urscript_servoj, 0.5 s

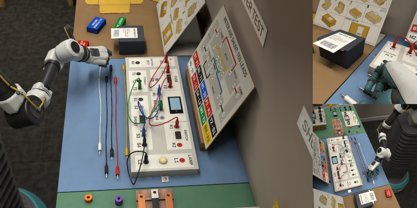R joints -4 26 98 -11 -54 87, 475 -437 51, 49 12 -87, 43 -89 12, 8, tips 17 30 106, 18 64 107, 7 44 74, -10 40 66, -22 39 60. Torso joints 462. Base. Camera -842 -873 1131, 71 10 -69, 17 -98 3
servoj([-0.0726, 0.4536, 1.7133, -0.1873, -0.9474, 1.5262])
rq_move(233)
set_thumb([0.017, 0.030, 0.106])
set_index([0.018, 0.064, 0.107])
set_middle([0.007, 0.044, 0.074])
set_ring([-0.010, 0.040, 0.066])
set_little([-0.022, 0.039, 0.060])
set_torso([0.462])
set_base([0.000, 0.000, 0.0000])

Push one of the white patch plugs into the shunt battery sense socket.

servoj([-0.0176, 0.3367, 1.6357, -0.3456, -1.0681, 1.7690])
set_thumb([0.018, 0.030, 0.106])
set_index([0.018, 0.063, 0.107])
set_little([-0.021, 0.039, 0.060])
